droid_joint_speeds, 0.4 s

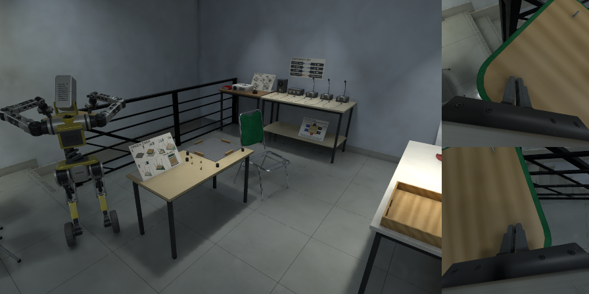R joints 110 46 -95 92 -81 67 10, 557 -166 986, 42 32 -85, 60 -80 0, 5. L joints 112 44 -97 97 -92 71 37, 554 166 986, 50 -17 -85, -31 -95 0, 5. Torso joints 287. Base. Camera -2265 -107 1720, 81 -43 -40, -47 -88 0

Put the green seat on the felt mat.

[0.00, 0.00, 0.00, 0.00, 0.00, 0.00, 0.00, 1.00, 0.00, -0.01, 0.00, -0.01, 0.00, 0.00, 0.00, 1.00, 0.000, 0.210, -0.016, -0.380]
